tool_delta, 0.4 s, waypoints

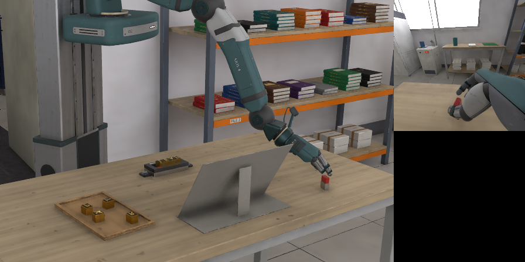R 383 617 1698, 62 74 27, 39 0 -92, 18, tips 15 24 124, 15 70 126, 7 44 74. Base. Camera 676, 1 29 96, 100 -2 0

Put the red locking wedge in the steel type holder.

R487507513500498499499t500500500i500500500m500500500 B500500500
